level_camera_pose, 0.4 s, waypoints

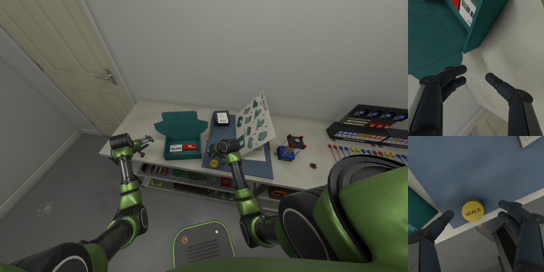R 82 773 417, 7 100 6, 85 -3 -53, 80, tips 0 -49 145, 12 48 147, -12 48 147. L -354 713 503, 35 63 69, -62 71 -33, 33, tips 0 26 146, 12 -25 147, -12 -25 146. Base. Head -12 52. Camera 843, 0 79 62, 100 0 0
R521693354507600506585497447080t500500500i500500500m500500500 L412678376535563569438571467033t500500500i500500500m500500500 B500500500 E500500

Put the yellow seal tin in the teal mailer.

R519693353500600500577500436080 L412678376535563569438571467034 E501500
